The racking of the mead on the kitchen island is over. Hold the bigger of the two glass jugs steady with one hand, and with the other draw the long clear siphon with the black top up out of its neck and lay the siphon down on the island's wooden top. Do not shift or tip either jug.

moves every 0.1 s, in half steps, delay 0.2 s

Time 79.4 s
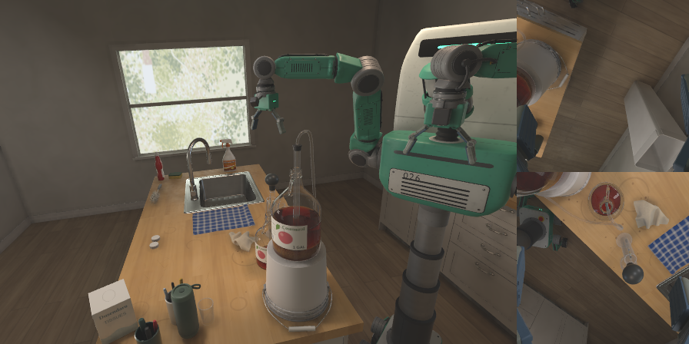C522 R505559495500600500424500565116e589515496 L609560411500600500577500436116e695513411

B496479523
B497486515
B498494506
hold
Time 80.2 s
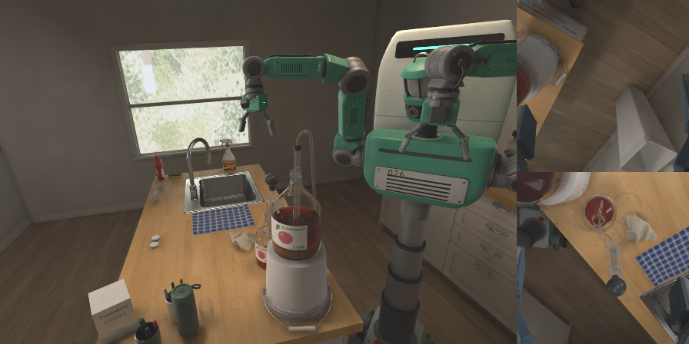C522 R499558489500600500418500557116e584515498 L610560415500600500582500443116e695513421

hold
hold
hold
hold
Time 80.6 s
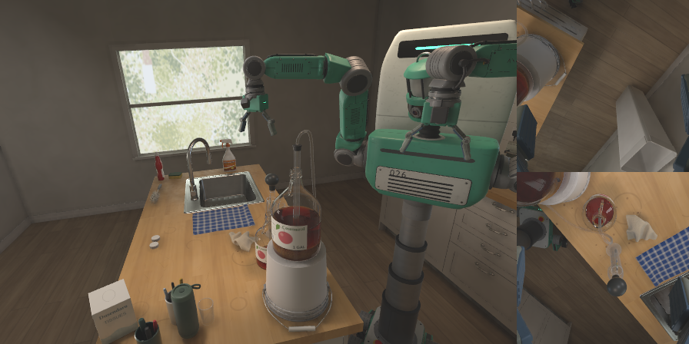C522 R499558489500600500418500557116e583515498 L609560415500600500582500443116e694513421

R506496499 L506498499
R506498499500500500500
R504506502500500496500
R505520506501498490500e477500508
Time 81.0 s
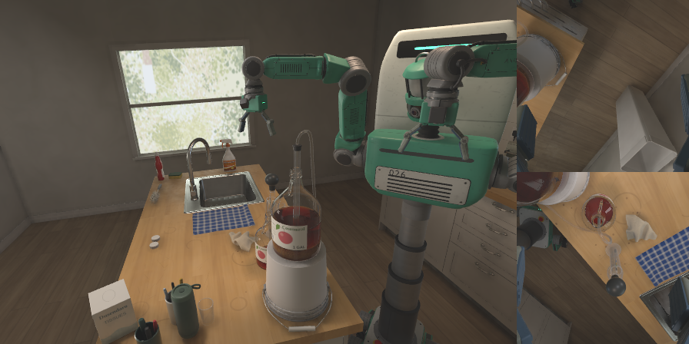C522 R498559489500600500418500557116e583515498 L609560416500600500582500443116e694513421

R505534508501498484500e467498515
R505544508500496480500e460500520
R507556507502494476500e450502525
R513564507501494470500e443502531
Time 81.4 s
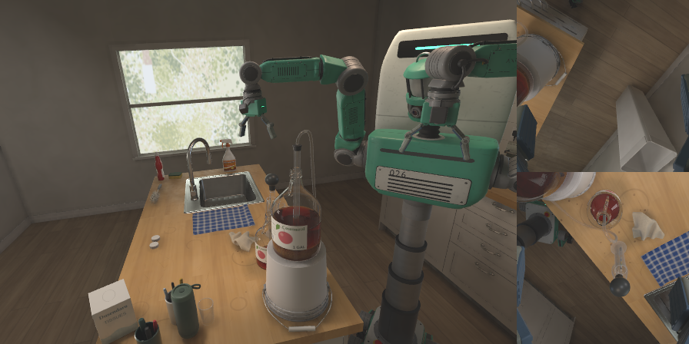C522 R498563490507600500418506557116e579514500 L609560415500600500582500443116e694513421

R519570506499492466500e435504536
R527572506499488464500e431508542
R532570503499484462500e428514547
R538566501497480462500e422518553
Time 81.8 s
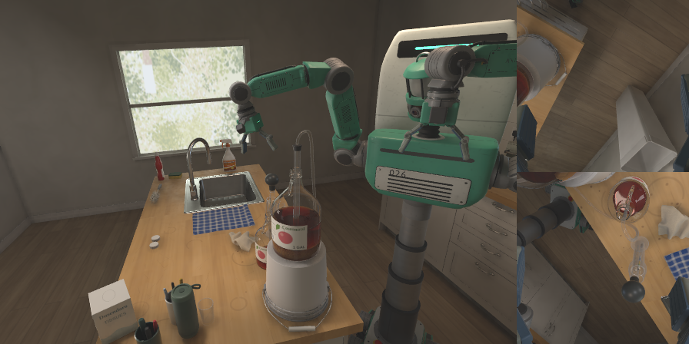C522 R500578491529596502418524552116e568514507 L609560416500600500582500443116e694513421

R544562500495478462500e421524557
R550554498493476463500e419530563
R550544496491474467500e421536565
R550534496487470471500e424544569
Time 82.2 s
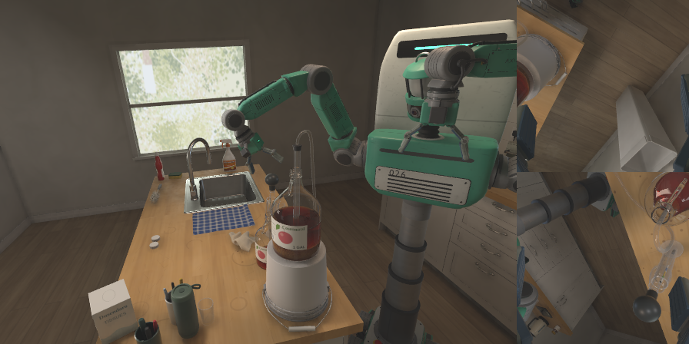C522 R508593492555584507422548540116e552517519 L609560416500600500582500443116e694513421

R550524496486470473500e426550571
R546514496482470478500e430556570
R540504496478470482500e436560570
R534496499477472488500e444564567
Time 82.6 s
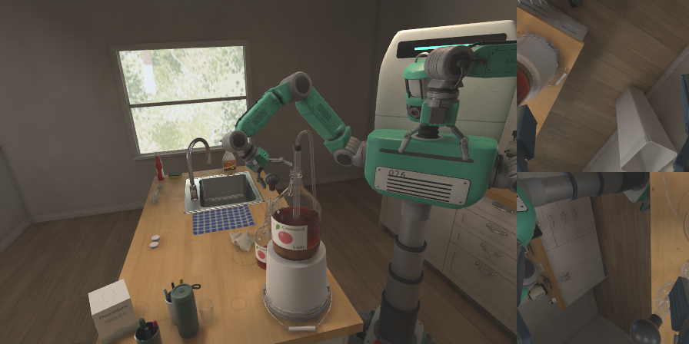C522 R518602491570570515429568519116e537526534 L609560416500600500582500443116e694513421

R528492502475474492500e452564567
R524488504473478494500e457566562
R519484506474480498500e463566559
R513482507474484502500e469566555
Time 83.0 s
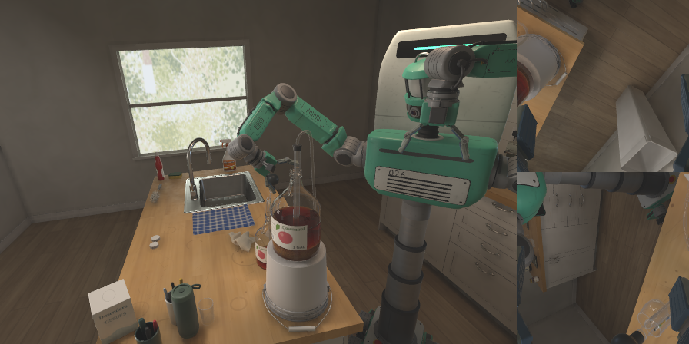C522 R524603490573565519435576492116e525538550 L609560416500600500582500443116e695513421

R507480507474488504500e476562548
R503482510476492504500e482556542
R501482510478494506500e487548535
R501484510480494506500e491542529
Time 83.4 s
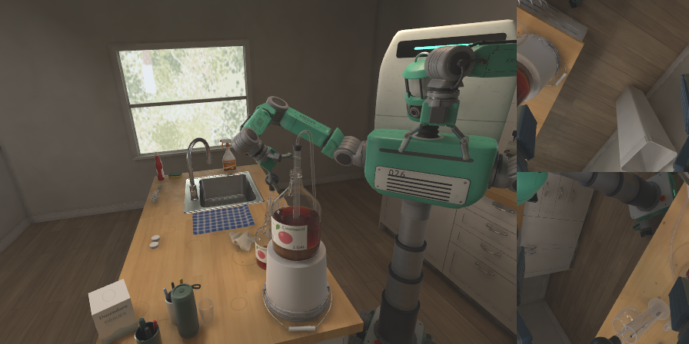C522 R526599492570569515437571469116e519552563 L609560416500600500582500443116e695513421

R501486508484496505500e492538523
R501488508488498505500e493530517
R501490506492500503500e497518510
Re498510504
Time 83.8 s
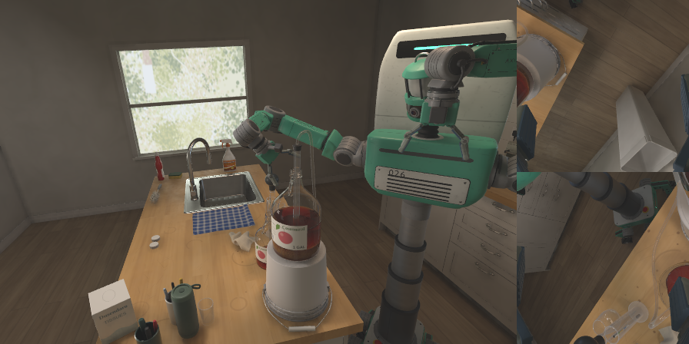C522 R526597494567574507435562456116e517562570 L609560416500600500582500443116e695513421

hold
hold
hold
hold
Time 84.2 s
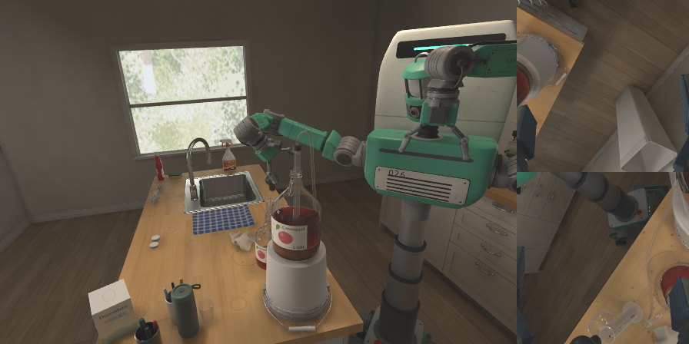C522 R525596494566575505435560454116e516564572 L609560416500600500582500443116e695513421

R504496502
R506494501
R508494501
hold
R504496502
hold
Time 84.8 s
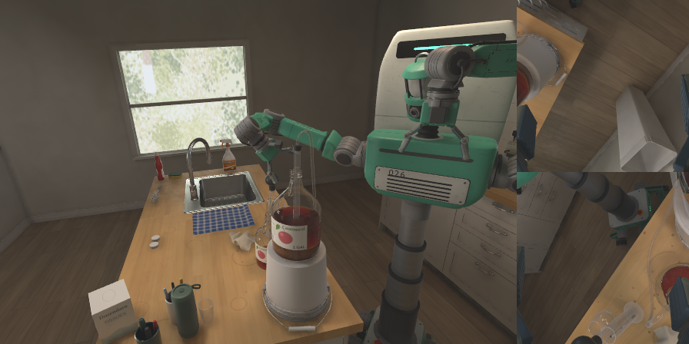C522 R526595494566575505435560454116e516564572 L609560416500600500582500443116e695513421

R504496502498500500496 L504498502500500500494
R504494502 L496500502
R502490500500500502487 L486502505502498500483
R500482500500500502500 L469508511512492501500
R500476498496502502478 L451512514524484504474
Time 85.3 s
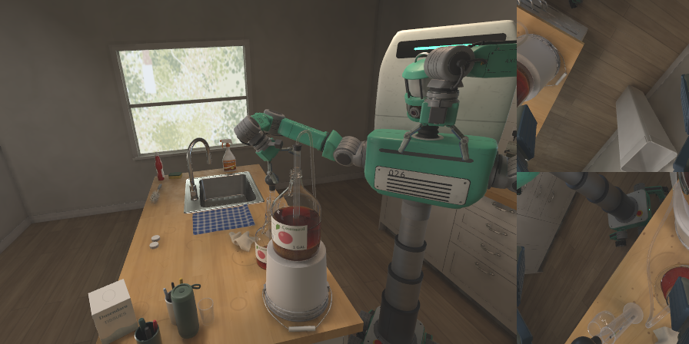C522 R526595495566575504435560454116e516564572 L608560416501600500582500443116e693514421

R498470496492506505500 L443514515535476505500
R496464496489508507485e501508512 L445514517541470506490
R497458494483512510500e499520516 L449514519545468506500
R497454492479514512482e500524518 L451512518547466508490
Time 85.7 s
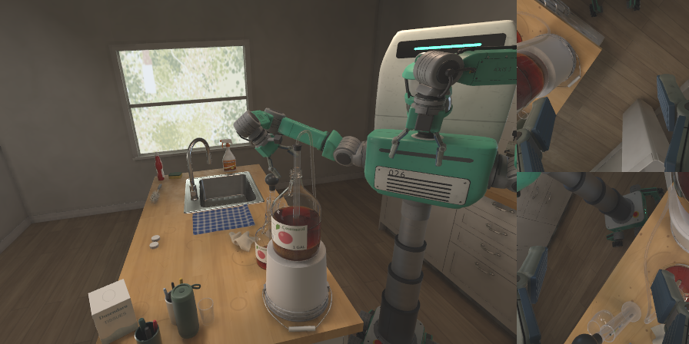C522 R524590494564577499432556453088e517564574 L597563419497598520589512456086e683519416

R497450490477516514500e497524512 L449512519547466508500
R497450486477516514482e497522510 L449510517547466508490
R498452482477516514500e499518510 L449510517547468508500
R498454480477518514500e501514510 L449510517547468506500
